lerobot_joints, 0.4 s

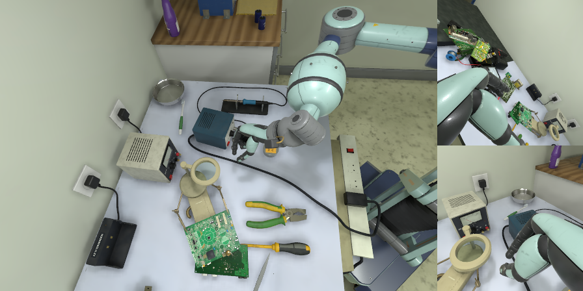R joints 69 73 -74 108 -142 91 -37, 563 -501 184, 53 0 -85, -11 -99 -6, 4, tips 15 33 125, 16 60 125, 6 44 75, -10 41 66. L joints 48 36 -27 120 64 -66 98, 544 55 363, 1 -96 -29, -96 -9 28, 96, tips 15 12 123, 21 -106 124, 4 -106 125, -13 -107 122. Torso joints 355. Camera 717 -281 734, -20 -44 -87, -81 58 -10
{"right_j1.pos": 69.3, "right_j2.pos": 72.6, "right_j3.pos": -73.8, "right_j4.pos": 107.8, "right_j5.pos": -141.6, "right_j6.pos": 90.9, "right_j7.pos": -36.9, "right_grip.pos": 4, "right_thumb_x.pos": 15.2, "right_thumb_y.pos": 33.1, "right_thumb_z.pos": 124.8, "right_index_x.pos": 15.6, "right_index_y.pos": 59.7, "right_index_z.pos": 125.3, "right_middle_x.pos": 6.1, "right_middle_y.pos": 43.7, "right_middle_z.pos": 74.7, "right_ring_x.pos": -10.1, "right_ring_y.pos": 40.6, "right_ring_z.pos": 66.4, "left_j1.pos": 47.7, "left_j2.pos": 36.1, "left_j3.pos": -27.5, "left_j4.pos": 119.9, "left_j5.pos": 64.3, "left_j6.pos": -66.1, "left_j7.pos": 98.0, "left_grip.pos": 100, "left_thumb_x.pos": 15.0, "left_thumb_y.pos": 11.9, "left_thumb_z.pos": 123.1, "left_index_x.pos": 21.1, "left_index_y.pos": -105.6, "left_index_z.pos": 124.2, "left_middle_x.pos": 4.0, "left_middle_y.pos": -106.2, "left_middle_z.pos": 125.3, "left_ring_x.pos": -12.6, "left_ring_y.pos": -106.9, "left_ring_z.pos": 121.5, "t1.pos": 355.3}

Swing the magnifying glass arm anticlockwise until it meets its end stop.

{"right_j1.pos": 74.3, "right_j2.pos": 67.9, "right_j3.pos": -78.9, "right_j4.pos": 105.5, "right_j5.pos": -142.9, "right_j6.pos": 89.7, "right_j7.pos": -42.8, "right_grip.pos": 4, "right_thumb_x.pos": 15.3, "right_thumb_y.pos": 32.9, "right_thumb_z.pos": 124.9, "right_index_x.pos": 16.1, "right_index_y.pos": 60.4, "right_index_z.pos": 125.8, "right_middle_x.pos": 6.1, "right_middle_y.pos": 43.5, "right_middle_z.pos": 75.1, "right_ring_x.pos": -10.1, "right_ring_y.pos": 40.6, "right_ring_z.pos": 66.5, "left_j1.pos": 47.8, "left_j2.pos": 36.1, "left_j3.pos": -27.5, "left_j4.pos": 119.9, "left_j5.pos": 64.3, "left_j6.pos": -66.1, "left_j7.pos": 98.0, "left_grip.pos": 100, "left_thumb_x.pos": 15.0, "left_thumb_y.pos": 11.9, "left_thumb_z.pos": 123.1, "left_index_x.pos": 21.1, "left_index_y.pos": -105.6, "left_index_z.pos": 124.2, "left_middle_x.pos": 4.0, "left_middle_y.pos": -106.2, "left_middle_z.pos": 125.3, "left_ring_x.pos": -12.6, "left_ring_y.pos": -106.9, "left_ring_z.pos": 121.5, "t1.pos": 355.4}
